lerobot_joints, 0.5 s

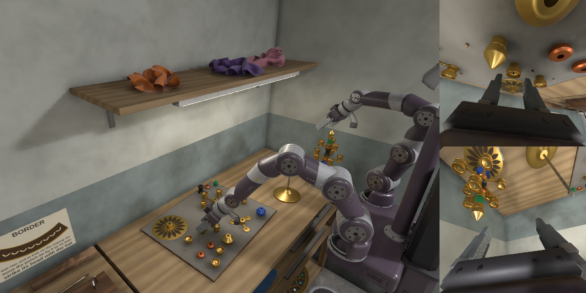R joints 15 -19 -7 121 1 47 -1, 372 -270 379, 59 -15 -79, 25 97 0, 94. L joints 23 31 26 88 -1 -2 1, 572 403 55, 56 23 -79, -39 92 0, 45. Torso joints 595. Base. Camera -61 1011 843, 60 -67 -43, -74 -67 2
{"right_j1.pos": 15.1, "right_j2.pos": -18.7, "right_j3.pos": -6.6, "right_j4.pos": 120.8, "right_j5.pos": 0.8, "right_j6.pos": 46.7, "right_j7.pos": -1.0, "right_grip.pos": 100, "left_j1.pos": 22.7, "left_j2.pos": 30.9, "left_j3.pos": 25.9, "left_j4.pos": 87.6, "left_j5.pos": -0.6, "left_j6.pos": -1.7, "left_j7.pos": 0.5, "left_grip.pos": 48, "t1.pos": 594.7, "forward.pos": 0.0, "left.pos": 0.0, "turn_left.pos": 0.0}

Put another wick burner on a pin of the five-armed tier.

{"right_j1.pos": 15.1, "right_j2.pos": -18.8, "right_j3.pos": -6.4, "right_j4.pos": 120.7, "right_j5.pos": 0.7, "right_j6.pos": 46.7, "right_j7.pos": -1.0, "right_grip.pos": 100, "left_j1.pos": 22.8, "left_j2.pos": 33.2, "left_j3.pos": 24.5, "left_j4.pos": 88.5, "left_j5.pos": -2.2, "left_j6.pos": -3.7, "left_j7.pos": 2.0, "left_grip.pos": 48, "t1.pos": 594.9, "forward.pos": 0.0, "left.pos": 0.0, "turn_left.pos": 0.0}
